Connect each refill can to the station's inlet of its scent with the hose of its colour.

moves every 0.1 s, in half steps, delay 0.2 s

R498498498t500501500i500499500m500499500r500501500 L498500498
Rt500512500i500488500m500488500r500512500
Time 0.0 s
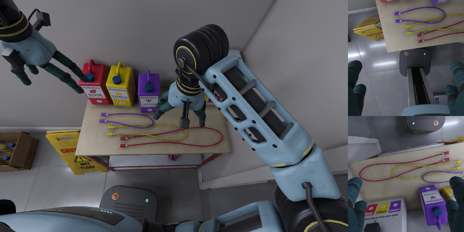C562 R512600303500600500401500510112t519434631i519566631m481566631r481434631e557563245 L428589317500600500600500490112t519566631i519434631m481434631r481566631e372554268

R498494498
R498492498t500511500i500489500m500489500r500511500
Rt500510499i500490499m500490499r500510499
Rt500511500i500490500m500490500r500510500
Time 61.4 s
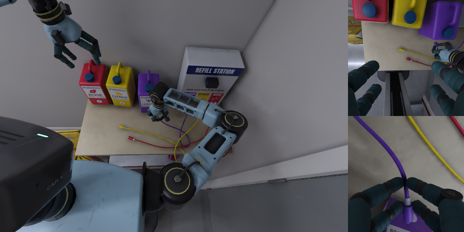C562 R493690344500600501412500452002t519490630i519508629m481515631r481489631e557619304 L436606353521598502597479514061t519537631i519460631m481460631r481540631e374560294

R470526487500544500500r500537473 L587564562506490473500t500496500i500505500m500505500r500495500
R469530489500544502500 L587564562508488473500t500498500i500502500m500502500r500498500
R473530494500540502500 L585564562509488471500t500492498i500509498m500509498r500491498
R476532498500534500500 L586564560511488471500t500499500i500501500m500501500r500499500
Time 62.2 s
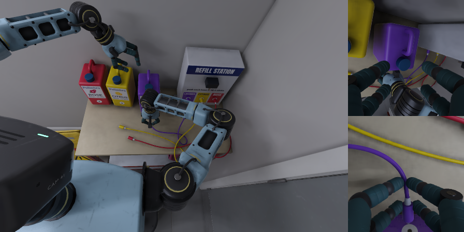C562 R485699343500600500400500493002t519490630i519508629m481515631r481489631e551625308 L467628376550586514582448523043t519529631i519471631m481471631r481529631e389577310

L560556546507490479500
Ri500468477 L540554531506492485500
L520542515506496491500
L507524505
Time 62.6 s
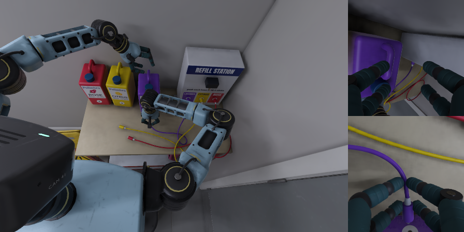C562 R485700343500600500400500494002t519490630i519508629m481515631r481489631e551625308 L479639385559578520574438526043t519530631i519471631m481471631r481530631e397589315

hold
hold
hold
hold
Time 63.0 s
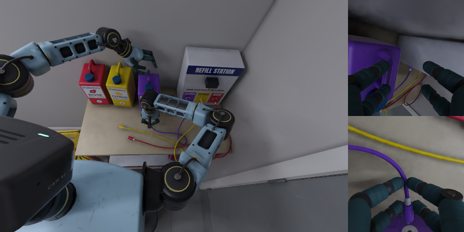C562 R485699343500600500400500493002t519490630i519508629m481515631r481489631e551625308 L481642386560577521572436525043t519530631i519471631m481471631r481530631e398591315

hold
L495498495
hold
L495496495
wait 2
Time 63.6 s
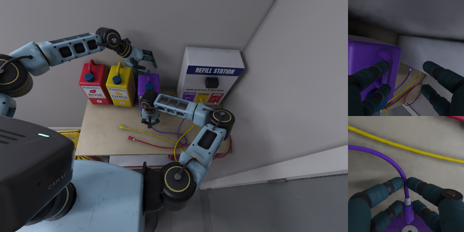C562 R485699343500600500400500493002t519490630i519508629m481515631r481489631e551625308 L480642386560577522572436525043t519530631i519471631m481471631r481530631e397591315

hold
R497498504 L499514496
R496498510502500500500 L496528497
R494498515 L496538497
R493498517 L496538497e506516503
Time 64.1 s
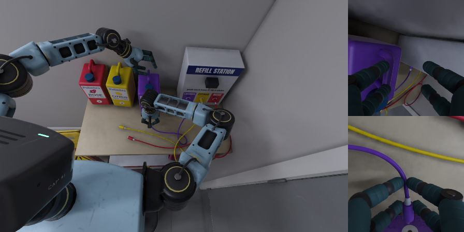C562 R485699343500600501400500493002t519490630i519508629m481515631r481489631e550625308 L480644386560577521572436525043t519530631i519471631m481471631r481530631e397592316

R495498517 L496532497
R497498518 L499528496
R497496518 L498524498
R495496517 L499522496
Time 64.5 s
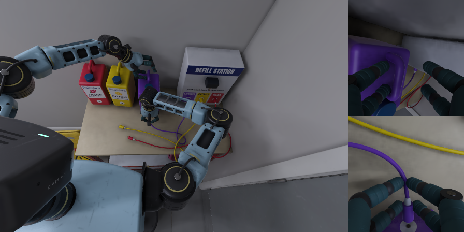C562 R484699347500600501400500493002t519490630i519508629m481515631r481489631e549625309 L480650386560577521572436525043t519530631i519471631m481470631r481530631e398594316

R496496515 L498524498
R497496516 L498526498
R496496528 L498520500
R496498538 L500518498
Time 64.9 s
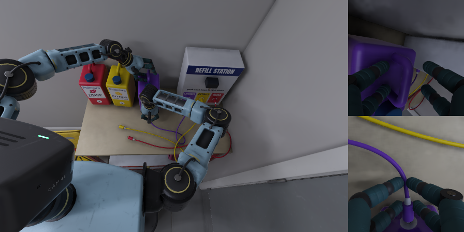C562 R484699349500600501400500493002t519490630i519508629m481515631r481489631e547625310 L480654386560577522572436525041t519530631i519472631m481472631r481530631e398596317

R496498538 Li500494501m500494501
L505508497i500492501m500492502
R500498514t500523486 L505494497i500490502m500490502
R499498504 L502482500i500489502m500489502
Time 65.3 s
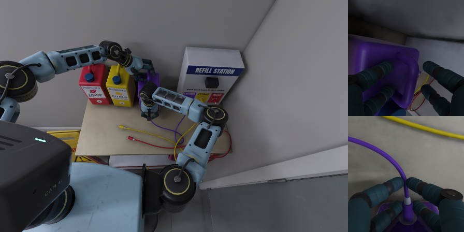C562 R483699352500600500400500493002t519490630i519508629m481515631r481489631e545626312 L480655385560577522573436525038t519530631i519476630m481476630r481530631e398597317

R500498500 L500480498i500490502m500489502
Rt500524486 L498486498i500492501m500491501
Ri500467476m500461474r500538473 Li500499500m500499500
Li500503499m500504499
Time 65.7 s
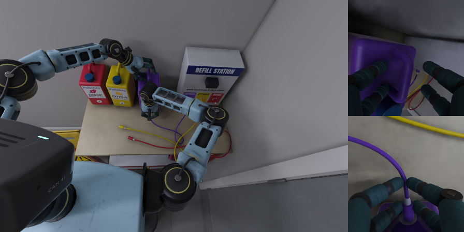C562 R483699352499600500400500493002t519490630i519508629m481515631r481489631e546625311 L480652386560577522573436525048t519530631i519466632m481466632r481530631e398595316

Li500505499
Rr500537473 L498496498
R500498498 L498480498
R501498496 L498462498
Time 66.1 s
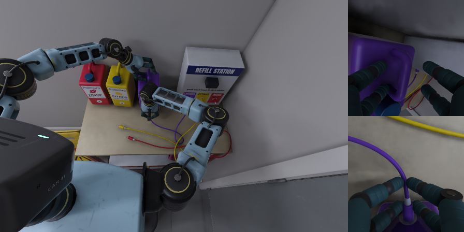C562 R483699352499600501400500493002t519490630i519508629m481515631r481489631e546625311 L480652386560577522572436525045t519530631i519469631m481469631r481530631e398595316

R501498494 L498450498
L498448498
R499498494 L499464496m500501500
L499480496
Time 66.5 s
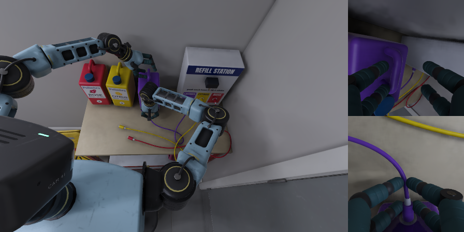C562 R483699352499600501400500493002t519490630i519508629m481515631r481489631e546625311 L480645386560577521572436526044t519530631i519470631m481469631r481530631e398591316

hold
hold
hold
Rt500521488i500471480m500464478r500534477
Rt500509495i500486492m500479490r500519490
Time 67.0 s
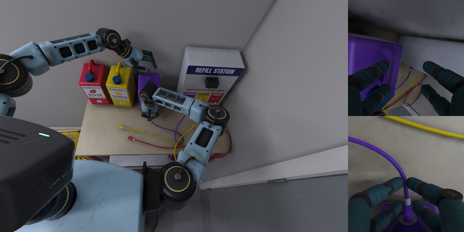C562 R483699351500600501400500493002t519490630i519508629m481515631r481489631e546625311 L480643386560577522572436525044t519530631i519470631m481470631r481530631e398590315

Rt500495500i500505500m500498499r500498499
Rt500490501i500513501m500505500r500490500
Rt500489501i500515502m500506500r500490500
Rt500491501i500511502m500505500r500491500
Ri500504501m500502500r500496500
Rt500500501r500499500
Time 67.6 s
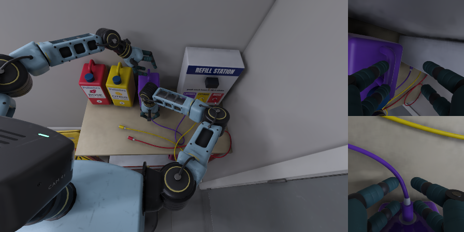C562 R483699351500600501400500493023t519480631i519519630m481520631r481481631e547625311 L480643386560577522572436525044t519530631i519470631m481470631r481530631e398591315

R499486494500498498500t500501500i500501500m500501500
R498464486500496498500
R492448476500486500500
R478448470500474500500e503472505
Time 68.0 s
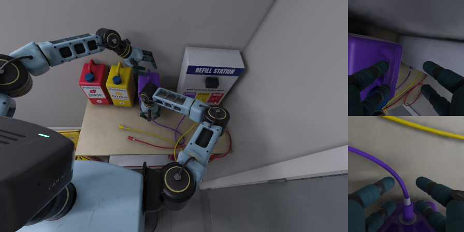C562 R484698351500600501400500493027t519478631i519521631m481521631r481478631e547624311 L480643386560577521572436525044t519530631i519470631m481470631r481530631e398591315

R468456471500462500500r500499500e492476511
R460464471500456500500e481484515 L496498497
R458470473498454500500
R459474477498454500500
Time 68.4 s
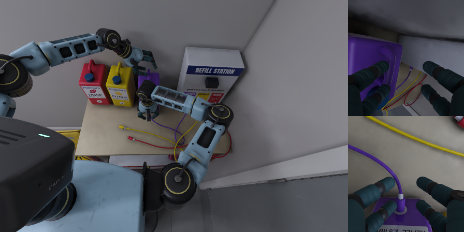C562 R480689346500600502403500476027t519478631i519522631m481522631r481478631e547620312 L480643386560577522572436525044t519530631i519470631m481470631r481530631e398591315

R457478477498454500500
R459482479500456500500
R457486479500456500500
R458492481500456500500
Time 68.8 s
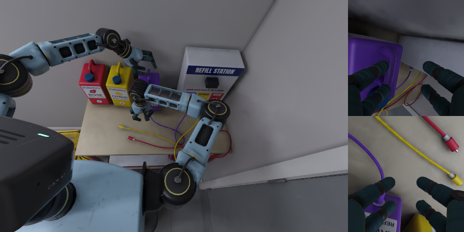C562 R473685343500600501413500450027t519478631i519522631m481522631r481478631e543619315 L480643386560577521572436525044t519530631i519470631m481470631r481530631e398590315

R458496481500454500500
R458500481500454500500
R457504479500454500500
R457506477500456500500
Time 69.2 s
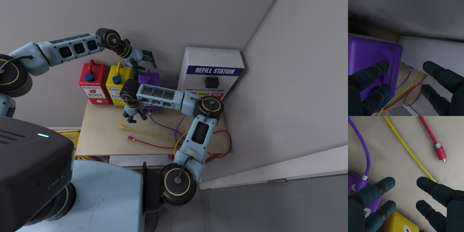C562 R465684340499600501431500428027t519478631i519522631m481522631r481478631e537619317 L480643386560577521572436525044t519530631i519470631m481470631r481530631e398590315

R457512475500456500500
R457518475500456500500
R461524478500458500500
R467528481500464500500
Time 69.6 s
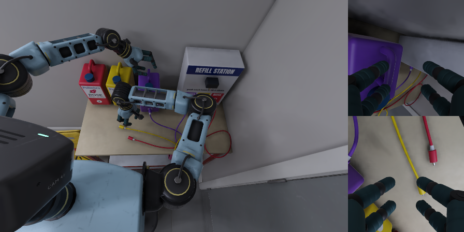C562 R458685336500600500453500412027t519478631i519522631m481522631r481478631e531620320 L480643386560577522572436525044t519530631i519470631m481470631r481530631e398590315

R478526486500476500500
R487516490500488500500
hold
hold
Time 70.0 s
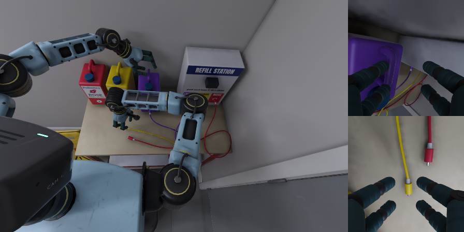C562 R453690333500600500472500404027t519478631i519522631m481522631r481478631e527623321 L480643386560577522572436525044t519530631i519470631m481470631r481530631e398590315

R500498498
hold
R500510500
R498532500500498500500
R498554498
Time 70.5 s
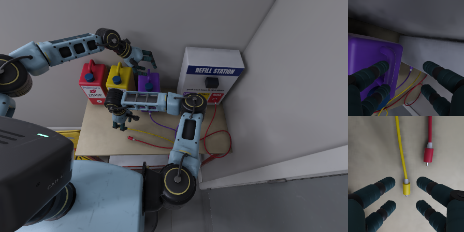C562 R452690333500600500472500404027t519478631i519522631m481522631r481478631e527623320 L480643386560577521572436525044t519530631i519470631m481470631r481530631e398590315

R496568497
R498568498
R498558498
R498546498502498500500
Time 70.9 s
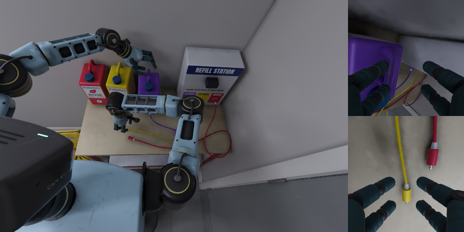C562 R452700333500600499473499404027t519478631i519522631m481522631r481478631e525628320 L480643386560577522572436525044t519530631i519470631m481470631r481530631e398590315

R501536496e492510499
R500524498
hold
Rt500504500i500496500m500496500r500504500
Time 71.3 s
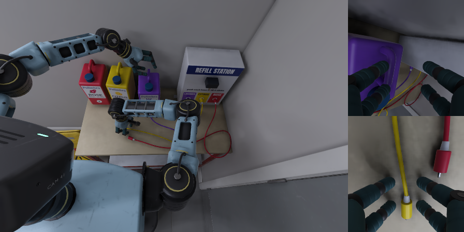C562 R452708333500600500474500403027t519478631i519522631m481522631r481478631e523630319 L480643386560577522572436525044t519530631i519470631m481470631r481530631e398590315

hold
hold
Rt500504500i500496500m500496500r500504500
Rt500504500i500496500m500496500r500504500
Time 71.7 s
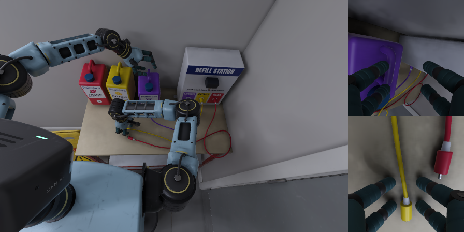C562 R452708333500600500474500403024t519480631i519520631m481520631r481480631e523630319 L480643386560577522572436525044t519530631i519470631m481470631r481530631e398591315

Rt500504500
Rt500504500i500496500m500496500r500504500
Rt500504500r500504500
Rt500504500i500496500m500496500
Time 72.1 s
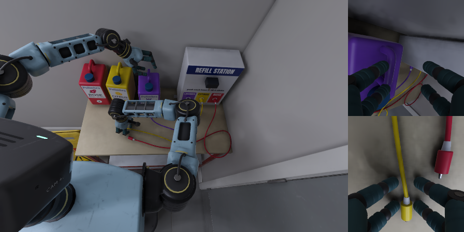C562 R452708333500600500474500403017t519484631i519517631m481517631r481484631e523630319 L480643386560577522572436525044t519530631i519470631m481470631r481530631e398591315

Rt500499500i500502500m500501500r500504500
Rt500505498i500491497m500490497r500510497
Rt500518491i500471485m500470485r500529484
R501510496t500529481i500457468m500456467r500543466
Rt500529479i500459464m500453461r500545460
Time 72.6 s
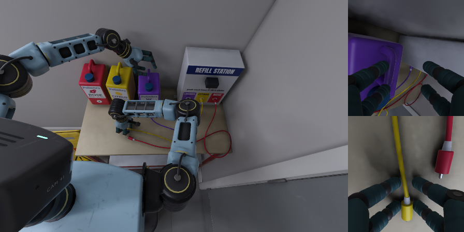C562 R452708333499600501474500403008t519488630i519512629m481516630r481487630e524630319 L480643386560577522572436525044t519530631i519470631m481470631r481530631e398591315

Ri500460465m500454462r500544461
Rt499529480
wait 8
R502500498
R502486498
R502468498
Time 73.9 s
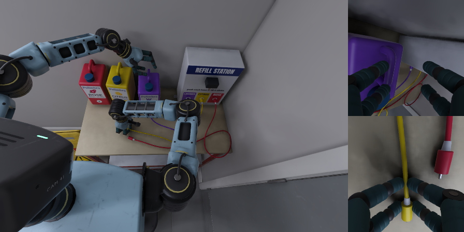C562 R452708333499600500474500403002t519491628i519509628m481514629r481488629e524630319 L480643386560577522572436525044t519530631i519470631m481470631r481530631e398591315

R500448498
R500440498
R498440498
R498454498
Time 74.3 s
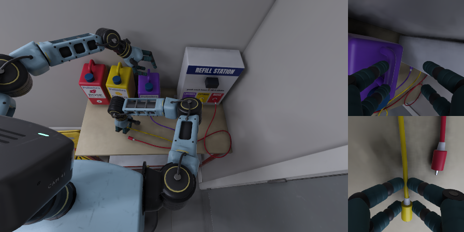C562 R452701333500600500474500403002t519491628i519509628m481514629r481488630e525627320 L480643386560577521572436525044t519530631i519470631m481470631r481530631e398590315

R498474498
hold
hold
hold
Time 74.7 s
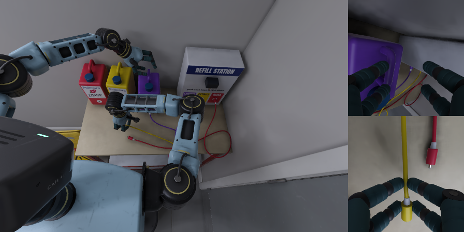C562 R452695333500600500474500403002t519491628i519509628m481514629r481488630e526624320 L480643386560577521572436525044t519530631i519470631m481470631r481530631e398591315

R498488502500512500500
R495480507498522502500
R490476513498534502500
R490478515498542502500
R487480516498546502500
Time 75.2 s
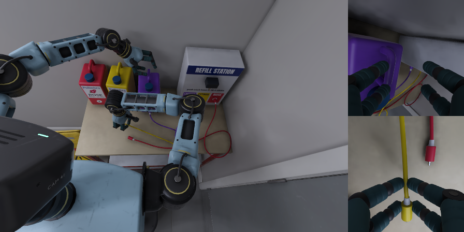C562 R451693334499600499463499407002t519491628i519509628m481514629r481488630e526624321 L480643386560577522572436525044t519530631i519470631m481470631r481530631e398590315

R487482518500546502500
R487486518500546502500
R487490516499546504500
R487496516499546504500
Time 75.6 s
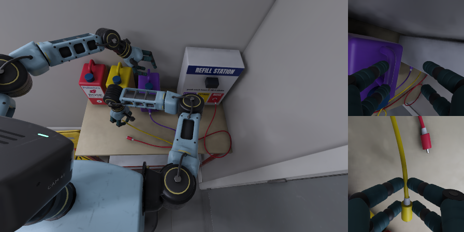C562 R449690338498600499439498421002t519491628i519509628m481514629r481488630e524624321 L480643386560577522572436525044t519530631i519470631m481470631r481530631e398590315

R487502516499546504500
R487508518499546504500
R487512518499546504500
R487516518499546504500
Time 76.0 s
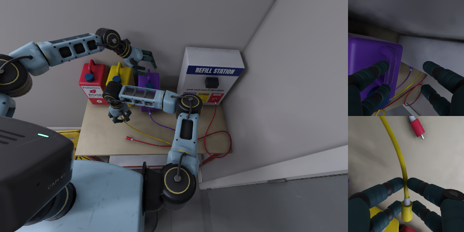C562 R447690341495600499419496441002t519491628i519509628m481514629r481488630e523625321 L480643386560577522572436525044t519530631i519470631m481470631r481530631e398590315

R487518518500546502500
R487520518502546502500
R487520518502546502500
R487520516501546504500
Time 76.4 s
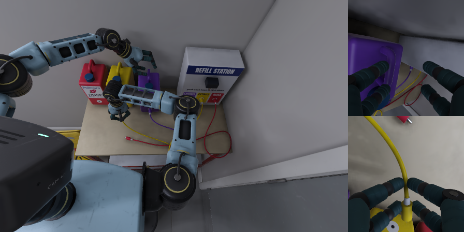C562 R445693345494600500406494467002t519491628i519509628m481514629r481488630e520627321 L480643386560577522572436525044t519530631i519470631m481470631r481530631e398590315

R489520517501544504500
R491520519502540502500
R491522517502530502500
R492516511502518502500
